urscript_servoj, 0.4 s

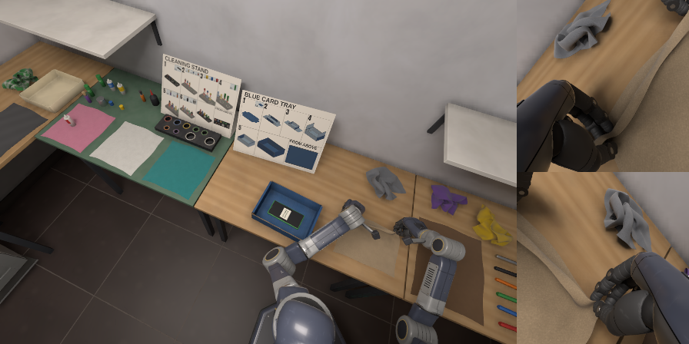R joints -1 29 -1 88 10 -83 -15, 566 -148 36, -2 0 -100, 95 32 -2, 0, tips 16 48 121, 24 57 125, 4 55 124, -12 52 121, -27 53 109. L joints 19 37 -52 85 20 -72 15, 560 49 15, 0 0 -100, -93 37 0, 9, tips 15 -32 124, 21 -57 125, 4 -54 125, -13 -47 121, -28 -50 109. Torso joints 500. Base. Camera 61 334 1004, 48 15 -86, 38 -93 5
servoj([-0.0243, 0.5083, -0.0096, 1.5440, 0.1789, -1.4437, -0.2552]) # right
rq_move(255) # right
set_thumb([0.016, 0.048, 0.121]) # right
set_index([0.024, 0.057, 0.125]) # right
set_middle([0.004, 0.055, 0.124]) # right
set_ring([-0.012, 0.052, 0.121]) # right
set_little([-0.027, 0.053, 0.109]) # right
servoj([0.3267, 0.6521, -0.9046, 1.4829, 0.3562, -1.2502, 0.2634]) # left
rq_move(231) # left
set_thumb([0.015, -0.032, 0.124]) # left
set_index([0.021, -0.057, 0.125]) # left
set_middle([0.004, -0.054, 0.125]) # left
set_ring([-0.013, -0.047, 0.121]) # left
set_little([-0.028, -0.050, 0.109]) # left
set_torso([0.500])
set_base([0.000, 0.000, 0.0000])

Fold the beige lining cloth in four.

servoj([-0.0243, 0.5104, -0.0095, 1.5400, 0.1789, -1.4428, -0.2552]) # right
set_thumb([0.020, 0.071, 0.108]) # right
set_index([0.020, 0.040, 0.118]) # right
set_middle([0.005, 0.048, 0.121]) # right
servoj([0.3267, 0.6466, -0.9078, 1.4720, 0.3541, -1.2416, 0.2607]) # left
rq_move(255) # left
set_thumb([0.015, -0.041, 0.125]) # left
set_index([0.021, -0.051, 0.125]) # left
set_middle([0.004, -0.046, 0.125]) # left
set_base([0.000, 0.000, 0.0001])
